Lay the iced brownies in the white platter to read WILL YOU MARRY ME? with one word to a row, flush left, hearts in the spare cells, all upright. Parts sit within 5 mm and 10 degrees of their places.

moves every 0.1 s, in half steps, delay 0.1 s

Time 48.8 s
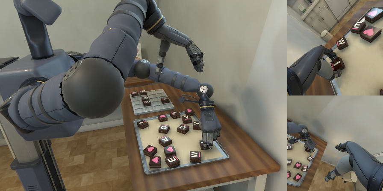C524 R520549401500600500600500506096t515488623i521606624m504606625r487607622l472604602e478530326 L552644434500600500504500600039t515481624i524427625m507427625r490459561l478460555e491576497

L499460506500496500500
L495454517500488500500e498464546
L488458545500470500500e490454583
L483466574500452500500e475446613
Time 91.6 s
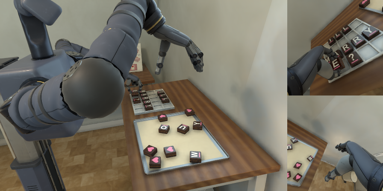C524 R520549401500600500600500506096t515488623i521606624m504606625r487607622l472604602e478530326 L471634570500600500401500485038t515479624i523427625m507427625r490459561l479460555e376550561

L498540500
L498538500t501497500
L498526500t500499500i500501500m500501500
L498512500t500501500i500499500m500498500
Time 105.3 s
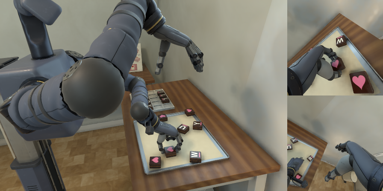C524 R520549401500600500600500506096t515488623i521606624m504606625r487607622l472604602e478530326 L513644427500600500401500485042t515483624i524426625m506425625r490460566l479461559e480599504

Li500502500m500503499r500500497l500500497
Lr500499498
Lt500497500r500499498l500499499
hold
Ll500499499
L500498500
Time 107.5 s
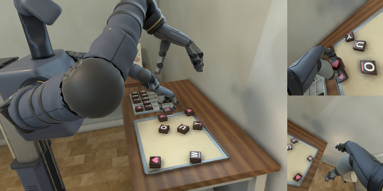C524 R520549401500600500600500506096t515488623i521606624m504606625r487607622l472604602e478530326 L518632496500600500401500485038t515480625i523427625m506427625r490459561l478459555e449580557

L511504626
L512504620
L509506603
L506508582
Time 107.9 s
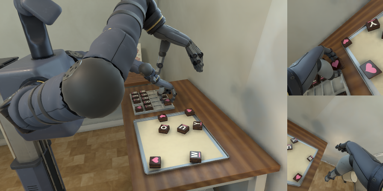C524 R520549401500600500600500506096t515488623i521606624m504606625r487607622l472604602e478530326 L520633523500600500401500485037t515480624i523428625m506428625r490459561l478459555e432572566

L505506554
L503504529
L502502513
hold
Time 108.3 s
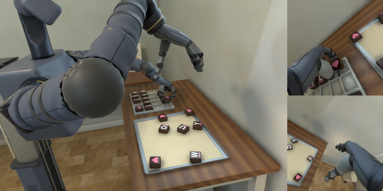C524 R520549401500600500600500506096t515488623i521606624m504606625r487607622l472604602e478530326 L521634534500600500401500485037t515480624i523428625m506428625r490459561l478459555e427569567

hold
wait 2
L500516498
L500532498
L498540500
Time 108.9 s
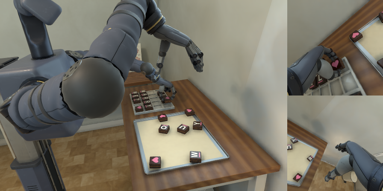C524 R520549401500600500600500506096t515488623i521606624m504606625r487607622l472604602e478530326 L521637534500600500401500485037t515480624i523428625m506428625r490459561l478459555e427570567

L500538500i500501500m500501500
L498526500t500499500
L498512500t500501500i500499500m500499500
Lt500502500i500498500m500498500
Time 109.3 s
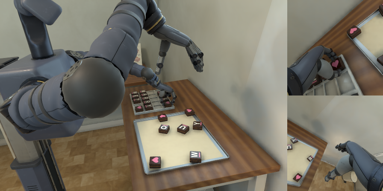C524 R521549402500600500600500506096t515488623i521606624m504606625r487607622l472604602e478530326 L521643534500600500401500485038t515480624i524428625m506428625r490459561l478459555e428572566

L500500500t500504500i500496500m500496500
hold
Lm500497500r500500501l500500501
L500498500i500499500m500498500r500500502l500500502
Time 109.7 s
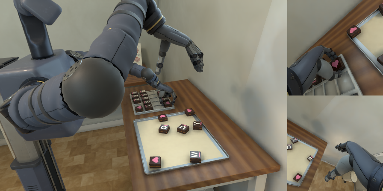C524 R520549401500600500600500506096t515488623i521606624m504606625r487607622l472604602e478530326 L521644534500600500401500485045t515484624i524424625m506424625r490459561l478459555e428573566

L500488500i500499500
L498476498500502500500i500498500m500499500r500500502l500500502
L497468491500504500500r500500502
L495464481500508500500t500503500i500497500m500497500r500500502
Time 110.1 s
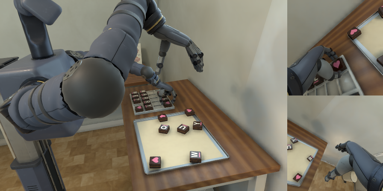C524 R520549401500600500600500506096t515488623i521606624m504606625r487607622l472604602e478530326 L521640533500600500401500486047t515484624i524422625m506422625r490459564l478460557e427572567

L492466454500520500500l500501501
L484472424500532500500r500501501e508494499
L479484399500544502500e521498495
L474494380500552502500l501501501
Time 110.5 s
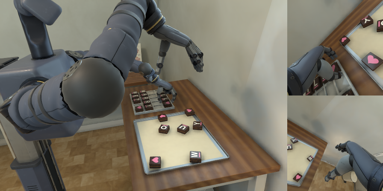C524 R520549401500600500600500506096t515488623i521606624m504606625r487607622l472604602e478530326 L519634521500600501400500504053t515487624i524420625m506419625r490460566l478460559e428570567

L473498372498554500500
L473500372498554500500
L471500371500556500500
L471500371500556500500
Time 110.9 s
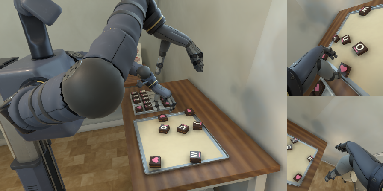C524 R520549401500600500600500506096t515488623i521606624m504606625r487607622l472604602e478530326 L513633493500600500410500544053t515487624i524420625m506419625r490460566l479461559e436574564

L473500372500556502500e571520463
L473500372500554502500e579518453
L473500372498554500500e581520443
L473500374498556500500
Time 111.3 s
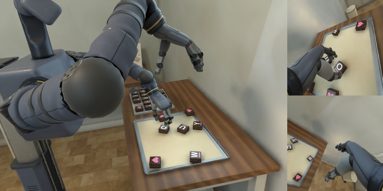C524 R520549401500600500600500506096t515488623i521606624m504606625r487607622l472604602e478529326 L507633464500600501437499577053t515487624i524420625m506419625r490460566l479461559e452579555

L473500374500556500500
L471504371500554500500
L473506374498554500500
L474508380498552500500
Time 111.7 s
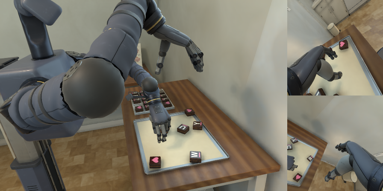C524 R520549401500600500600500506096t515488623i521606624m504606625r487607622l472604602e478530326 L501634436500600501474499597053t515487624i524420625m506419625r490460566l479461559e471583538

L477510397500544500500
L481512420500534500500e536506421
L489508447498522500500e521502449
L493506472498512500500
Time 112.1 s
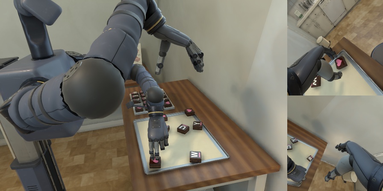C524 R521549401500600500600500506096t515488623i521606624m504606625r487607622l472604602e478530326 L497636415500600501505499600053t515487624i524420625m506419625r490460566l479461559e482586518

L498504489
hold
hold
L500498502500500500500
L500500502
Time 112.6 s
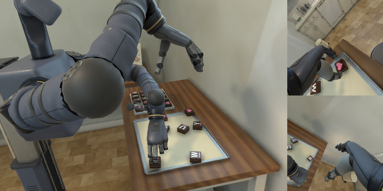C524 R520549401500600500600500506096t515488623i521606624m504606625r487607622l472604602e478530326 L497637413500600500508500600053t515487624i524420625m506419625r490460566l479461559e484587514

L500512500
L500524500t500497500i500503500m500503500
L500528500t501496500i500502500m500502500
L500526502t500497500i500503500m500503500
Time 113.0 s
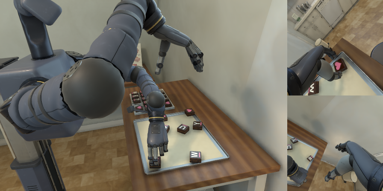C524 R520549401500600500600500506096t515488623i521606624m504606625r487607622l472604602e478530326 L497640413500600500509500600050t515486624i524421625m506421625r490460566l479461559e483588514

L500520502t500496500i500504500m500505500
L500512500t500496500i500504500
L500506500t500496500i500504500m500505500
Lt500501500i500504500m500505500
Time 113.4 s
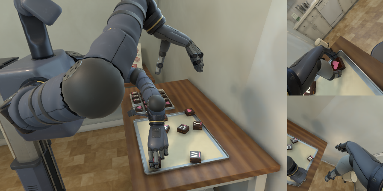C524 R520549401500600500600500506096t515488623i521606624m504606625r487607622l472604602e478530326 L497644413500600500509500600042t515482624i524425625m506425625r490460566l479461559e482590513

Lt500498500i500499500m500501500
L500502500t500495499i500499500r500499498l500499498
Lt501493499i500501500m500501499r500500497
Lr500500497l501500497
Lt500496500r500500497l500500498
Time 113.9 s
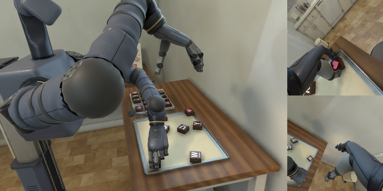C524 R520549401500600500600500506096t515488623i521606624m504606625r487607622l472604602e478530326 L497644413500600500509500600040t515481624i524426625m506426625r490460564l479460558e482590513

hold
Lm500502500r500499499l500499499
hold
L500498500
L500488500
L500474502
L501462508i500502500m500503500r499500499
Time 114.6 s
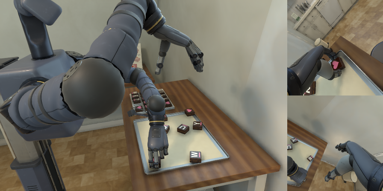C524 R520549401500600500600500506096t515488623i521606624m504606625r487607622l472604602e478530326 L497643413500600500509500600039t515480624i524426625m506426625r491459561l479460555e482590513

L501456518
L504456545500498500500
L506466574500496500500t500496500i500502500m500503499
L510480599500494500500e463478587
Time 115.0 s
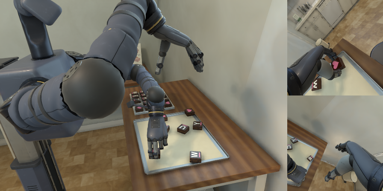C524 R520549401500600500600500506096t515488623i521606624m504606625r487607622l472604602e478530326 L497634418500600500508500600038t515480624i524427625m506427626r490459561l479460555e482586519

L512492618500494500500e449478597
L511498626500494502500e437480597
L511500626500492502500
L513500624500492500500
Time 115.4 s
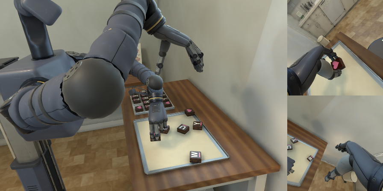C524 R520549401500600500600500506096t515488623i521606624m504606625r487607622l472604602e478530326 L499632443500600500503500600038t515480625i524427625m507428625r490459561l478460555e471581539

L511500624502494500500
L511500626502494500500
L513500626502492500500
L513500626500492502500
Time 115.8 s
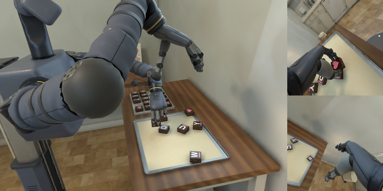C524 R520549401500600500600500506096t515488623i521606624m504606625r487607622l472604602e478530326 L502632470501600500498500600038t515480625i524427625m507428625r490459561l478460555e453578555

L513500626500492502500e437476536
L513502626502492500500e444474529
L513502624502494500500e449478524
L512504622500494500500e459484517
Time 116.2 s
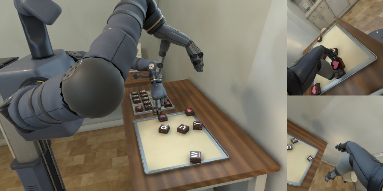C524 R520549401500600500600500506096t515488623i521606624m504606625r487607622l472604602e478530326 L504632498500600500491500600038t515480625i524427625m507428625r490459561l478460555e439572563

L512506618500494500500
L509506601502494500500t500495499i499503500m500503500
L507508578502494500500
L505506552
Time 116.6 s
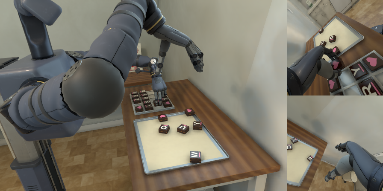C524 R520549402500600500600500506096t515488623i521606624m504606625r487607622l472604602e478530326 L506633524500600499487501599037t515480625i524428626m507428625r490459561l478460555e432570566

L503504529
hold
hold
L500500500
